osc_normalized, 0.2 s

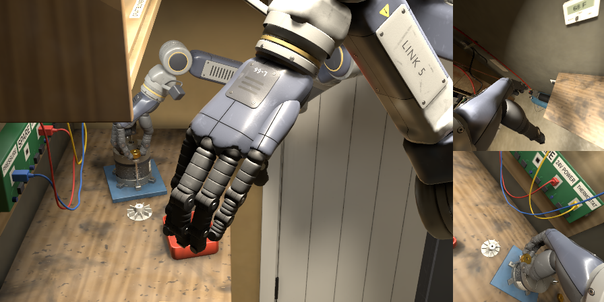R 452 -502 978, -1 0 -100, 99 -13 -1, 16, tips 16 30 124, 24 60 126, 6 61 125, -9 40 61, -21 40 56. L 626 279 1353, 4 -9 -100, -93 -36 -1, 96, tips 15 12 123, 21 -106 124, 4 -106 125, -13 -107 122, -28 -104 102. Base. Camera 851 721 1678, -40 -78 -48, -89 46 0

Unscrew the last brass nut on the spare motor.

[-0.002, 0.002, -0.001, 0.006, 0.000, 0.635, 0.98, 0.000, 0.000, 0.000, 0.000, 0.000, 0.000, 0.000, 0.000, 0.000, 0.000, 0.000, -0.009, 0.000, 0.003, -0.006, 0.000, 0.000, 0.000, 0.000, 0.000, 0.000, -1.00, 0.000, 0.000, 0.000, 0.000, 0.000, 0.000, 0.000, 0.000, 0.000, 0.000, 0.000, 0.000, 0.000, 0.000, 0.000, 0.000, 0.000, 0.000]
